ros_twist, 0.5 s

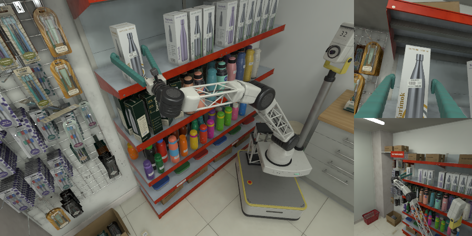R 295 -1003 1649, -76 -62 21, -63 78 0, 133. Camera 1188 -619 1955, -77 -15 -62, -13 99 -9

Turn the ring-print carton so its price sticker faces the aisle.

twist: {linear: {x: 0.148, y: 0.118, z: 0.000}, angular: {x: 0.00, y: 0.00, z: 0.00}}
gripper: {position: 0.134}
